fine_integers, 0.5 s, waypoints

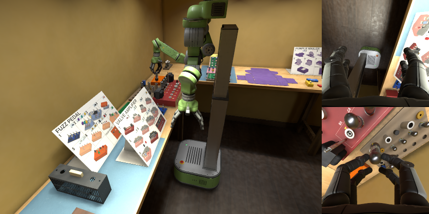R 462 -159 202, 12 -4 -99, 65 76 5, 26, tips 18 -21 147, 18 21 147, -18 16 145, -18 -16 145. L 44 574 203, 0 0 -100, 99 12 0, 126, tips 18 74 147, 18 -74 147, -18 -74 147, -18 74 147. Base. Camera -54 1258 722, 28 -81 -51, -95 -30 -4
46200,-15851,20174,10425,28281,92,2588,1843,-2065,14710,1842,2123,14686,-1842,1551,14535,-1842,-1587,14509,4437,57422,20329,20874,23467,22,12610,1842,7400,14658,1842,-7407,14654,-1842,-7408,14654,-1842,7407,14654,0,0,0

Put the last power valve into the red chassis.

37848,-19928,18014,8400,28979,-397,1002,1843,-1501,14494,1842,1286,14491,-1842,1373,14485,-1842,-1410,14459,4398,57405,20344,20877,23466,47,12610,1842,7401,14657,1842,-7408,14653,-1842,-7408,14653,-1842,7408,14653,-9,10,0
